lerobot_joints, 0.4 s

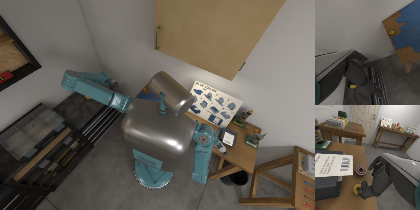R joints -28 16 12 131 -25 -103 128, 210 -476 47, 34 -27 -90, -62 -79 0, 27, tips 16 18 106, 17 76 107, 6 44 74. L joints 32 121 -64 122 78 -26 38, 285 526 192, -17 -4 -98, -95 -26 17, 96, tips 15 12 123, 21 -106 124, 4 -106 125. Torso joints 374. Base. Camera -331 -100 1149, 54 19 -82, 39 -92 4
{"right_j1.pos": -27.8, "right_j2.pos": 15.6, "right_j3.pos": 12.4, "right_j4.pos": 130.6, "right_j5.pos": -25.2, "right_j6.pos": -103.2, "right_j7.pos": 128.4, "right_grip.pos": 28, "right_thumb_x.pos": 16.0, "right_thumb_y.pos": 17.8, "right_thumb_z.pos": 106.3, "right_index_x.pos": 16.5, "right_index_y.pos": 75.6, "right_index_z.pos": 107.3, "right_middle_x.pos": 6.5, "right_middle_y.pos": 43.9, "right_middle_z.pos": 74.3, "left_j1.pos": 32.0, "left_j2.pos": 121.2, "left_j3.pos": -63.7, "left_j4.pos": 122.4, "left_j5.pos": 78.2, "left_j6.pos": -25.7, "left_j7.pos": 38.0, "left_grip.pos": 100, "left_thumb_x.pos": 15.2, "left_thumb_y.pos": 12.0, "left_thumb_z.pos": 123.1, "left_index_x.pos": 21.2, "left_index_y.pos": -105.7, "left_index_z.pos": 124.2, "left_middle_x.pos": 4.1, "left_middle_y.pos": -106.2, "left_middle_z.pos": 125.3, "t1.pos": 374.2, "forward.pos": 0.0, "left.pos": 0.0, "turn_left.pos": 0.0}

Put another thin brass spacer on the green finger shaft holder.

{"right_j1.pos": -16.2, "right_j2.pos": 10.5, "right_j3.pos": 5.0, "right_j4.pos": 124.6, "right_j5.pos": -33.9, "right_j6.pos": -110.3, "right_j7.pos": 129.6, "right_grip.pos": 28, "right_thumb_x.pos": 15.9, "right_thumb_y.pos": 17.7, "right_thumb_z.pos": 106.3, "right_index_x.pos": 16.5, "right_index_y.pos": 75.6, "right_index_z.pos": 107.4, "right_middle_x.pos": 5.7, "right_middle_y.pos": 43.9, "right_middle_z.pos": 73.7, "left_j1.pos": 32.0, "left_j2.pos": 121.3, "left_j3.pos": -63.7, "left_j4.pos": 122.4, "left_j5.pos": 78.4, "left_j6.pos": -25.6, "left_j7.pos": 37.8, "left_grip.pos": 100, "left_thumb_x.pos": 15.2, "left_thumb_y.pos": 12.0, "left_thumb_z.pos": 123.1, "left_index_x.pos": 21.2, "left_index_y.pos": -105.7, "left_index_z.pos": 124.2, "left_middle_x.pos": 4.1, "left_middle_y.pos": -106.2, "left_middle_z.pos": 125.3, "t1.pos": 373.7, "forward.pos": 0.0, "left.pos": 0.0, "turn_left.pos": 0.0}
